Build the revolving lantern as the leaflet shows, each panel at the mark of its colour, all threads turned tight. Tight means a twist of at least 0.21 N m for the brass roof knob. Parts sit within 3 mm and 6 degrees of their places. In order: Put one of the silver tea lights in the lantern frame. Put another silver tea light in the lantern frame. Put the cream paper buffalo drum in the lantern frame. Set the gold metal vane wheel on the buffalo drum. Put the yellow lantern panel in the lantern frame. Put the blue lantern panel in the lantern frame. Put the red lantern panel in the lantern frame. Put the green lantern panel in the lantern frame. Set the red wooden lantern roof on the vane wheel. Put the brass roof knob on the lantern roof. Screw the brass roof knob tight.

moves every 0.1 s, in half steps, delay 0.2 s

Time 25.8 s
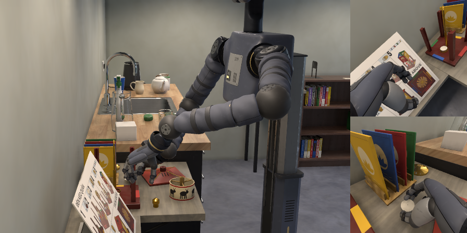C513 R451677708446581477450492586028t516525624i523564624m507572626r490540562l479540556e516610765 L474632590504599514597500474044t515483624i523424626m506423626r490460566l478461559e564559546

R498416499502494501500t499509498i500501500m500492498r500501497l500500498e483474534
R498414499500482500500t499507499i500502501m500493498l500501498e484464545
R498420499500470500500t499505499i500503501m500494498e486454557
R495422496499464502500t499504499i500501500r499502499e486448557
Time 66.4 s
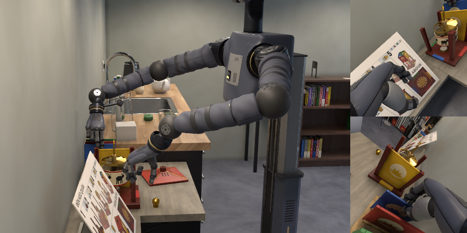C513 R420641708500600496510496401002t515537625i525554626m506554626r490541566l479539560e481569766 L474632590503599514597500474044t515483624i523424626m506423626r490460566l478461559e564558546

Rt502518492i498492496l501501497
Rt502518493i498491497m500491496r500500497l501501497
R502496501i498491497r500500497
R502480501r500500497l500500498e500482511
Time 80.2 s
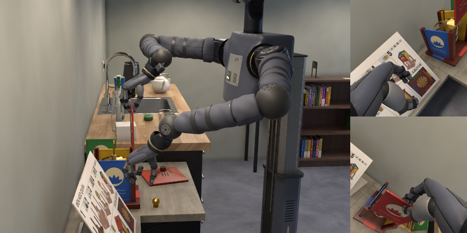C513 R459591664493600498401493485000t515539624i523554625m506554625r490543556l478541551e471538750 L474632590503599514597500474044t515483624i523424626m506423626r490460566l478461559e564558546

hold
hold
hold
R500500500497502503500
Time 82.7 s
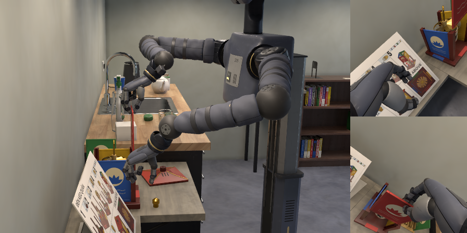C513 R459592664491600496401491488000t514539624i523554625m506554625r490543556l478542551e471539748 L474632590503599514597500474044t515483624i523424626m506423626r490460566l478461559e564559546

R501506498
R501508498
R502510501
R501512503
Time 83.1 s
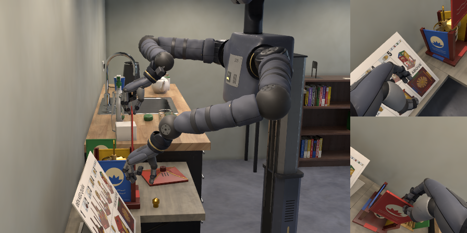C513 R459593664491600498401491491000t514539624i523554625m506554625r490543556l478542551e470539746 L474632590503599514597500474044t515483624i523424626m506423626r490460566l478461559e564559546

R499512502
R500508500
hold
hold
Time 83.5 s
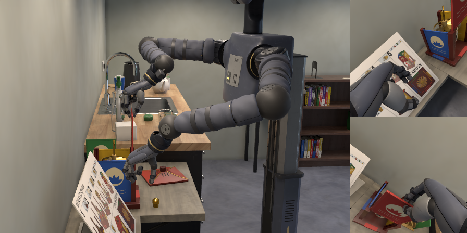C513 R459596664491600498401491491000t514539624i523554625m506554625r490543556l478542551e470540746 L474632590504599514597500474044t515483624i523424626m506423626r490460566l478461559e564559546

hold
R500510500
R500520500
R500530500
R500540500e498514493
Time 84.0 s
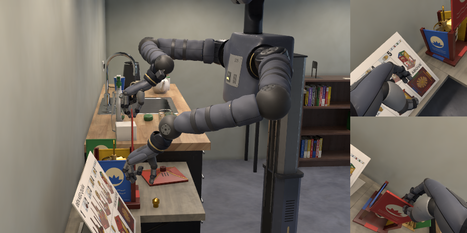C513 R459596664491600498401491491000t514539624i523554625m506554625r490543556l478542551e470541746 L474632590503599514597500474044t515483624i523424626m506423626r490460566l478461559e564559546

R500556500
R502570501
R502578501
R500578500
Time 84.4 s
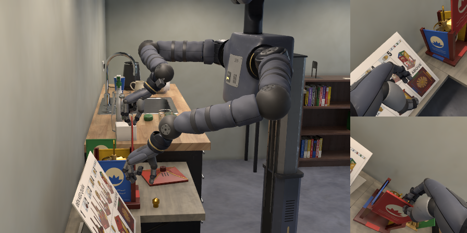C513 R459605664491600498401490491000t514539624i523554625m506554625r490543556l478542551e470545745 L474632590504599514597500474044t515483624i523424626m506423626r490460566l478461559e564559546

R500578500e504542489
R502576501e504536489
R500566500e505532487
R500554500
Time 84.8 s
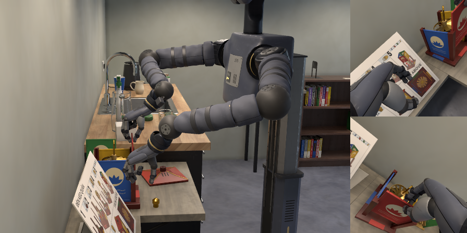C513 R459622664491600498401491491000t514539624i523554625m506554625r490543556l478542551e471555743 L474632590504599513597500474044t515483624i523424626m506423626r490460566l478461559e564559546

R500540500
R502528501t502512496i499493497m500495498
R502516501t501504499i500498499m500498499
R500510500t500499500i500501500m500501500
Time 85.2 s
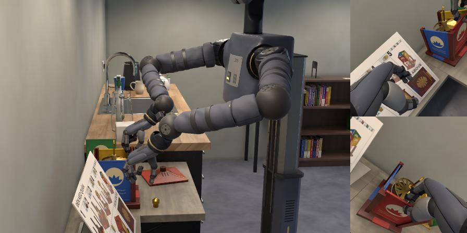C513 R459634664491600498401491491000t514539624i523554625m506554625r490543556l478542551e472561741 L474632590503599513597500474044t515483624i523424626m506423626r490460566l478461559e564559546

Rt500498500i500502500m500502500
Rt500497500i500503500m500503500
Rt500497500i500504500m500504500
Ri499505500m500504500r500500501l500500501
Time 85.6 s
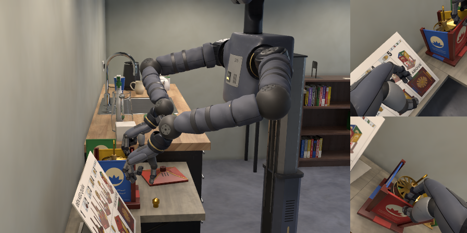C513 R459637664491600498401491491003t514537624i523555625m506556625r490543556l478542551e472563741 L474632590503599514597500474044t515483624i523424626m506423626r490460566l478461559e564559546

Ri500504500r500499504l501498504
R499486502500498500500t501499500r500497505l501497504
R499466502500494500500t501498500i501502500m500502500r500498506l500499503
R495448507502484501500m500502500r500500504l500500502e494458528
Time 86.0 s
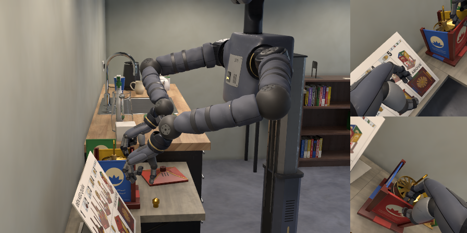C513 R459637664491600498401491491011t514534624i523560625m506560625r490542557l478541552e472563741 L474632590504599514597500474044t515483624i523424626m506423626r490460566l478461559e564559546

R493440514502472501500t500498500r500500504e496444545
R483440528501466498500r500500502l501500502e504442565
R477448539501464498500r500500502e512448583
R472458547501464498500r500500502l500500502e520454584
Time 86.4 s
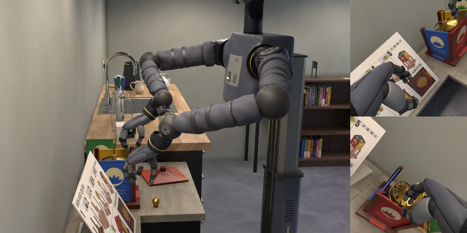C513 R458627665491600498403490479015t515532624i524562625m506562625r490541563l478540556e471555747 L474632590503599514597500474044t515483624i523424626m506423626r490460566l478461559e564559546

R467468554500464500500l500500502e528458587
R462476556500464500500
R463486559501462498500
R461492560501462498500l500499501
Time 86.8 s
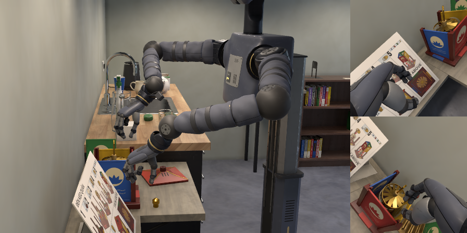C513 R452618674492600496412491454015t515532624i524562625m506562625r490540566l478540558e475545765 L474632590504599514597500474044t515483624i523424626m506423626r490460566l478461559e564559546

R461498560501464498500
R461502560502464501500
R463504559502464501500l501500500
R466506553500468500500e517472519
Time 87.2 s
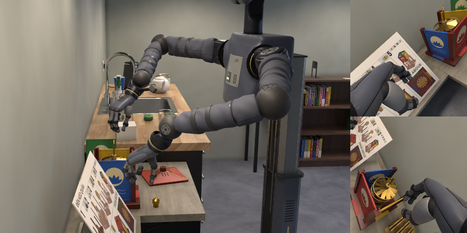C513 R444616687495600495427493432015t515532624i524562625m506562625r490540566l478539559e483539779 L474632590503599514597500474044t515483624i523424626m506423626r490460566l478461559e564559546

R468506546500472500500e512496515
R472508543502472501500e512520519
R471512545503470499500e514548524
R469516550501468498500e513560522
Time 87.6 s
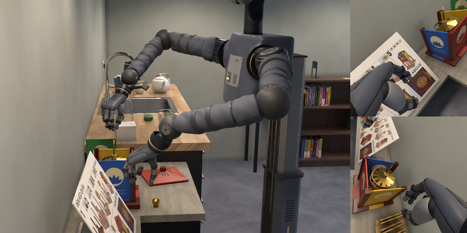C513 R436617699496600494445493417015t515532624i524562625m506562625r490540566l479539559e487535784 L474632590504599514597500474044t515483624i523424626m506423626r490460566l478461559e564559546

R467518554500466500500
R465518555500464500500
R465522555500462500500
R466526553500462500500
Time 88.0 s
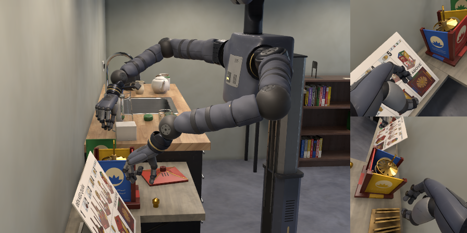C513 R429620709497600494465494406015t515532624i524562625m506562625r490540566l479539559e489545787 L474632590504599513597500474044t515483624i523424626m506423626r490460566l478461559e564559546

R466530552502462501500
R467534550502464501500
R475534538502470501500
R485530522502478501500
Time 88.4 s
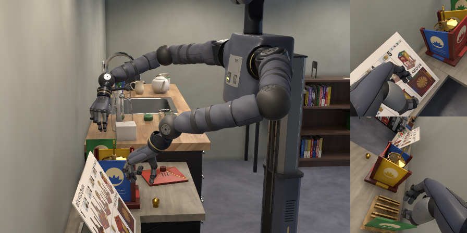C513 R422626721499600494492494400015t515532624i524562625m506562625r490540566l479539559e486554783 L474632590503599513597500474044t515483624i523424626m506423626r490460566l478461559e564559546

R494520511502486501500
hold
hold
hold
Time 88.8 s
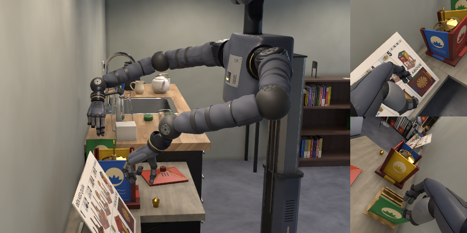C513 R418632727500600495509495401015t515532624i524562625m506562625r490540566l479539559e482559776 L474632590504599513597500474044t515483624i523424626m506423626r490460566l478461559e564559546

R499500502
hold
hold
R500508500
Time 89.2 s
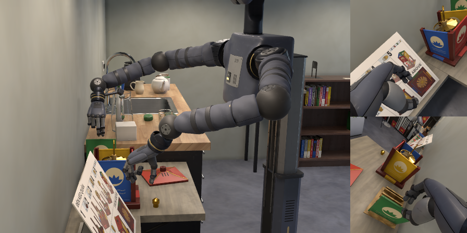C513 R418632727500600495510495401015t515532624i524562625m506562625r490540566l479539559e482559776 L474632590503599514597500474044t515483624i523424626m506423626r490460566l478461559e564559546

R500520500502500501500e493502489
R500526500
R500520500
R501520498
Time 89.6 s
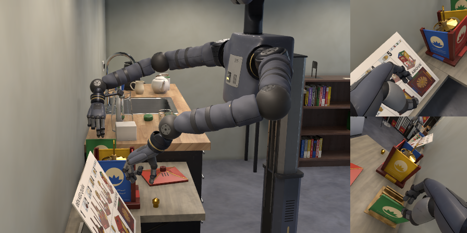C513 R418634727500600496510496401015t515532624i524562625m506562625r490540566l479539559e482560775 L474632590503599514597500474044t515483624i523424626m506423626r490460566l478461559e564559546

R501522498i500499500m500499500
R502522501t500504500i500495500m500495500
R499514502
R500506500i500495500m500495500
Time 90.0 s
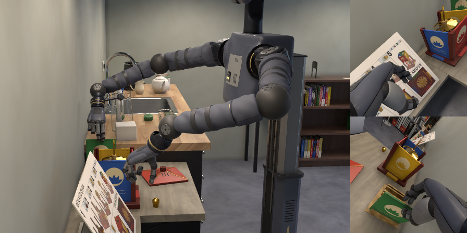C513 R418639727500600496510496401015t515532624i524562625m506562625r490540566l479539559e481562773 L474632590504599514597500474044t515483624i523424626m506423626r490460566l478461559e564559546

Rt500503500i500495500m500495500
Rt500503500i500495500m500495500
Rt500503500i500494500m500495500
R500500500i499498499m500499499
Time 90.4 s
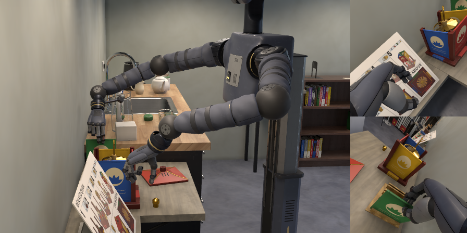C513 R418641727500600496510496401005t515536624i524556626m506556625r490540566l479539559e481563772 L474632590504599514597500474044t515483624i523424626m506423626r490460566l478461559e564559546

Rt501510497i498496498m499496498r500500498l500500498
Rt502517493i498494496m499494496r500500497
Rt502518493i498492497m499492496r500500497l501500497
Ri498491496m499491495r500500497
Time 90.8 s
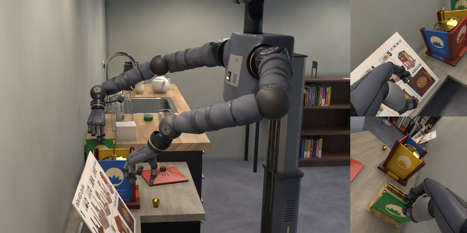C513 R418641727500600496510496401002t515537624i524553625m506553625r490540566l479539559e481563772 L474632590503599514597500474044t515483624i523424626m506423626r490460566l478461559e564559546

R502488501r500500497l501501498
R500470500m500491496r500500497l500500498
R500452500500502500500i498491497r500500497l500500498
R501442498500504500500
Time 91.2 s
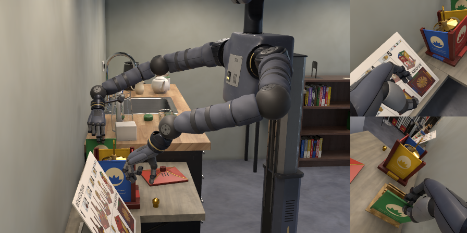C513 R418640727500600496510496401000t515538624i523553625m505553625r490540562l479539556e482563773 L474632590504599514597500474044t515483624i523424626m506423626r490460566l478461559e564559546

R501434496500514500500r500501497l500501498
R500428494500526500500e517452540
R502426488500534500500
R502428482498536499500r499501498l500501498
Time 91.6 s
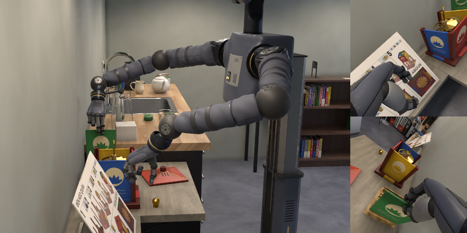C513 R418628726500600496505496400000t515538624i524553625m507553625r490540559l479540553e483557778 L474632590504599514597500474044t515483624i523424626m506423626r490460566l478461559e564559546

R503432475498536499500
R503434467500536500500
R504440459500536500500r500502499
R505444453500536500500e505456504
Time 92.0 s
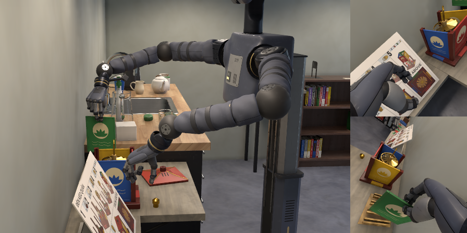C513 R419613723499600496479495402000t515538624i524553625m507553625r490541556l478541551e488547786 L474632590504599514597500474044t515483624i523424626m506423626r490460566l478461559e564559546

R504448448500536500500e499450496
R504452442498536499500
R506460438498536499500
R507464434500536500500
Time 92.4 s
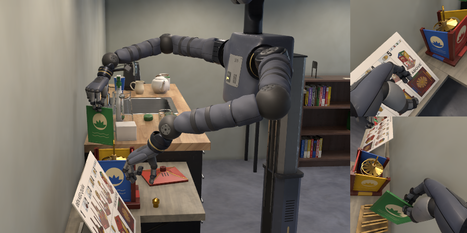C513 R419601713497600497454496411000t515538624i524553625m507553625r490543556l478541551e489538787 L474632590504599514597500474044t515483624i523424626m506423626r490460566l478461559e564559546

R506468432500536500500
R506474432499538502500e479448452
R506480430499538502500
R507482428498538499500
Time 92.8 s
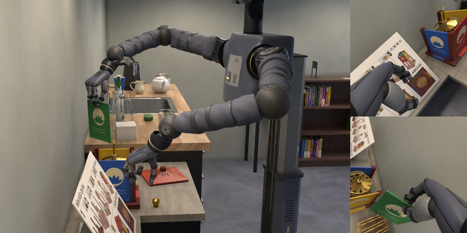C513 R421593699496600497433495426000t515538624i524553625m507553625r490543556l478541551e486528781 L474632590503599513597500474044t515483624i523424626m506423626r490460566l478461559e564559546

R507488428498536499500
R505490427500536500500
R506496426500538500500e473480416
R506498426499538502500e475486410
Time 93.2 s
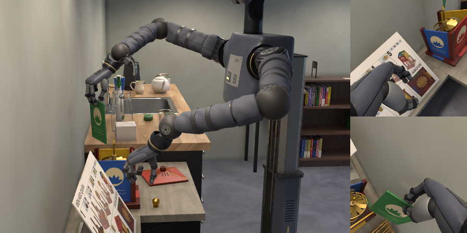C513 R422589684495600498416494447000t515538624i524553625m507553625r490543556l478541551e480521768 L474632590504599513597500474044t515483624i523424626m506423626r490460566l478461559e564559546

R505502427499536502500e480492410
R506510430498534499500e483498407
R505514444498530499500
R505516463500522500500
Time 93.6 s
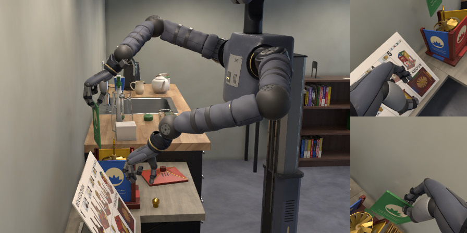C513 R423589669494600499404494471000t515538624i524553625m507553625r490543556l478541551e475518749 L474632590504599513597500474044t515483624i523424626m506423626r490460566l478461559e564559546

R502512484499512502500
R501506496
R501502503500500500500
hold
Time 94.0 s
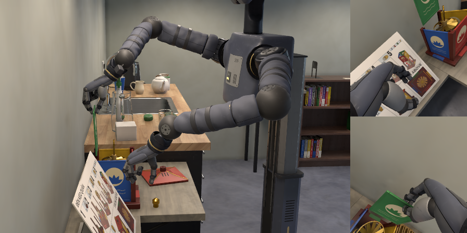C513 R424592659494600500401494488000t515538624i524553625m507553625r490543556l478541551e473519737 L474632590504599514597500474044t515483624i523424626m506423626r490460566l478461559e564559546

hold
hold
R500502500499502504500
R501504503498502506500
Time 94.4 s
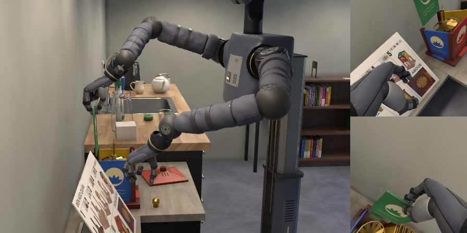C513 R424592660494600500401494488000t515538624i524553625m507553625r490543556l478541551e473519737 L474632590503599513597500474044t515483624i523424626m506423626r490460566l478461559e564559546

R501506503
R499506502
R500508500
R501512498
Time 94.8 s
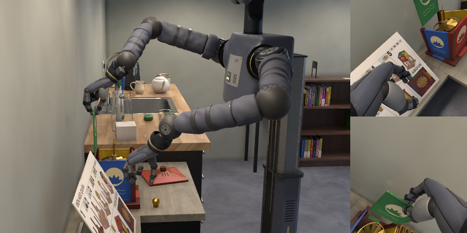C513 R424593660491600499401491489000t515538624i524553625m507553625r490543556l478541551e473519737 L474632590504599514597500474044t515483624i523424626m506423626r490460566l478461559e564559546

R501512498
R500508500
hold
hold
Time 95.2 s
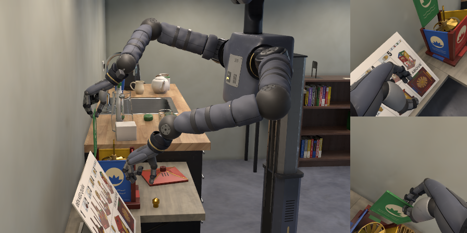C513 R424595660491600499401491489000t515538624i524553625m507553625r490543556l478541551e473521737 L474632590504599514597500474044t515483624i523424626m506423626r490460566l478461559e564559546

hold
R500510500
R500520500
R500530500
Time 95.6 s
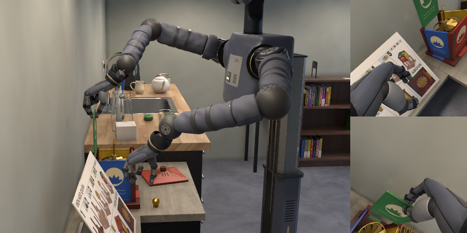C513 R424596660491600499401491489000t515538624i524553625m507553625r490543556l478541551e473521737 L474632590503599514597500474044t515483624i523424626m506423626r490460566l478461559e564559546

R499538502
R501556503e493526489
R502572501e493534485
R501578498e493542485
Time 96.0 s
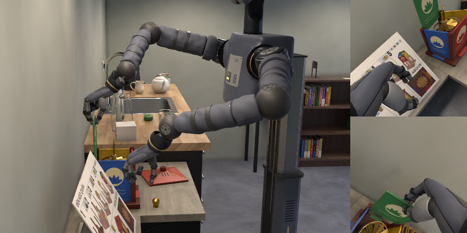C513 R424603660491600499401491489000t515538624i524553625m507553625r490543556l478541551e472525736 L474632590503599514597500474044t515483624i523424626m506423626r490460566l478461559e564559546

R500578500e493548485
R500578500e494552487
R500576500e497548486
R502566501
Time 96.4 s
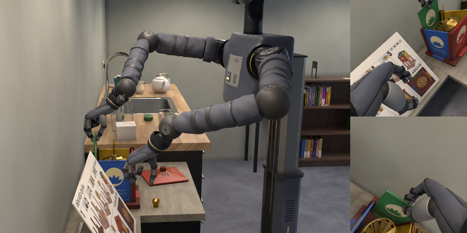C513 R424620660491600499401491489000t515538624i524553625m507553625r490543556l478541551e470533732 L474632590504599514597500474044t515483624i523424626m506423626r490460566l478461559e564559546

R502554501e498544495
R500538500i498492497m498491495e501542504
R500526500t501513496i499494498m499493497e501536504
R499516502t501504499i500498499m500498499
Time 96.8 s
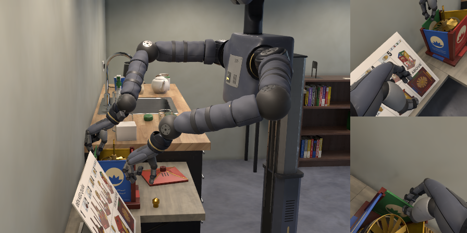C513 R424634660491600499401491489000t515538624i524553626m507553625r490543556l478541551e469543730 L474632590504599514597500474044t515483624i523424626m506423626r490460566l478461559e564559546

R501512503t500499500i500501500m501501500
Rt500498500i500502500m501502500
R500502500t500497500i500503500m500503500
Rt500496500i500504500m500504500
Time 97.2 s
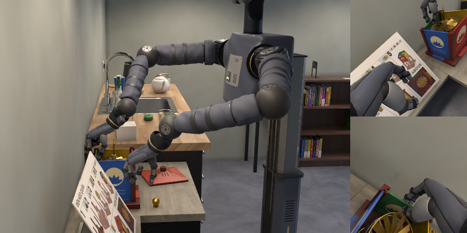C513 R424637660491600499401491489003t515536624i524554626m507554626r490543556l478541551e470549730 L474632590503599513597500474044t515483624i523424626m506423626r490460566l478461559e564559546

Ri500506500m500506500r500498504l500500503
Rt500499500l500499503
R500494500m500503500r500498507l501498506
R502476501500496500500m499501500r500500504l500499504
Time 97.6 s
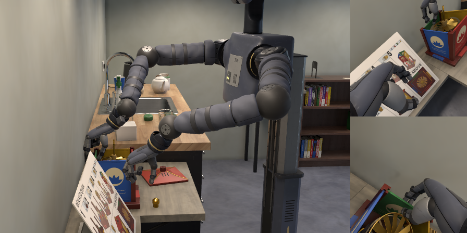C513 R424637660491600499401491489012t515532624i524559626m507559625r490542558l478541552e470549730 L474632590504599514597500474044t515483624i523424626m506423626r490460566l478461559e564559546

R505454504498492499500t500495500i500506500m499505500r500500502l500500503
R513434516499482497500t500486500i500514500m500514500r500500502l500500502e500448547 Le500500500
R526422529497472497500i500513500m500513500r500500502e504434570
R540424547497466497500r500500502e512436590
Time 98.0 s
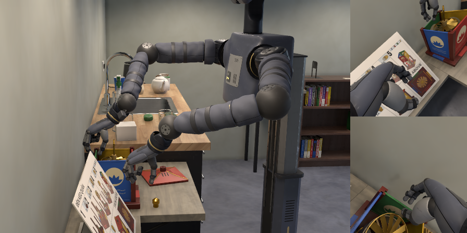C513 R425631660492600498402491484019t515530624i524564626m506564625r490541563l478540557e469546733 L474632590504599514597500474044t515483624i523424626m506423626r490460566l478461559e564559546

R553436560498466495500r500500502l501500501e521442599
R561450567498466495500
R564462568498466495500r500499501
R568474572498466495500e544496612
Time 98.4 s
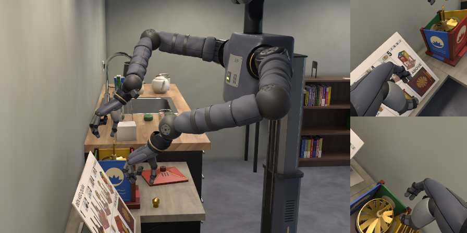C513 R434615670495600494408493461041t515519624i524575626m506575625r490541565l479539559e472532750 L474632590504599514597500474044t515483624i523424626m506423626r490460566l478461559e564559546

R569482574498464495500e554510615
R570492577498464495500e562518614
R572500577498466495500e570526606
R572510575498466495500e576538596
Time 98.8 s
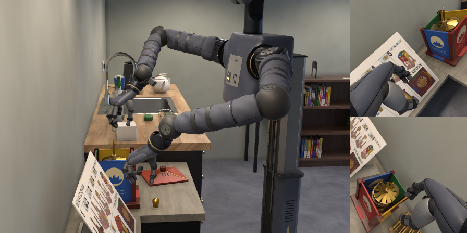C513 R448610686499600492421495439041t515519624i524575626m506575625r490540566l479540559e481530774 L474632590504599514597500474044t515483624i523424626m506423626r490460566l478461559e564559546

R569518574499464496500e582546590
R567528573499464496500e584544578
R564538570498466495500e579534563
R561548565497466497500e570528547
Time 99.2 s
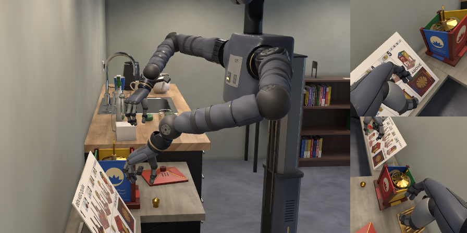C513 R464612702504599491439495421041t515519624i524575626m506575625r490540566l479540559e497538796 L474632590504599514597500474044t515483624i523424626m506423626r490460566l478461559e564559546

R558558562497464497500e560524535
R551568557499464496500
R545576551499464496500
R539586540497464497500
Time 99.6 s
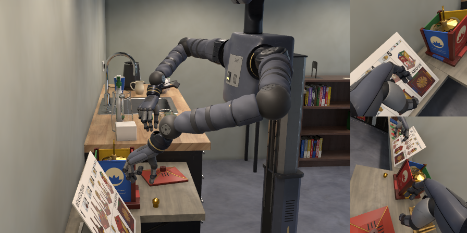C513 R477623716510599490460495408041t515519624i524575626m506575625r490540566l479540559e513545807 L474632590503599513597500474044t515483624i523424626m506423626r490460566l478461559e564559546

R529592532497464497500
R521596523497464497500
R513596516497466497500
R508588507499472497500
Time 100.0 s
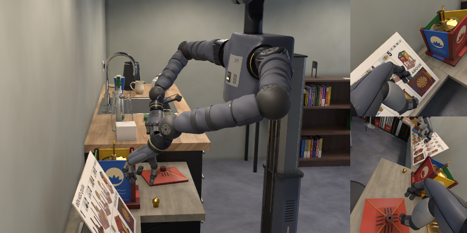C513 R485642724515599492485494401041t515519624i524575626m506575625r490540566l479540559e513549807 L474632590503599513597500474044t515483624i523424626m506423626r490460566l478461559e564559546

R504574501498480499500
R502552501500490500500
R502530501
R500512500
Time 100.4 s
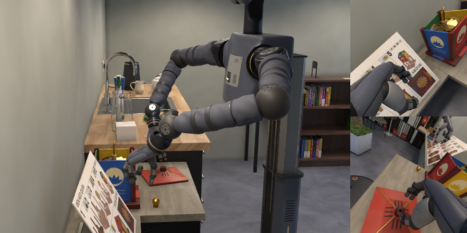C513 R486660726518598493503493400041t515519624i524575626m506575625r490540566l479540559e505558800 L474632590504599513597500474044t515483624i523424626m506423626r490460566l478461559e564559546

hold
hold
hold
hold
R500514500
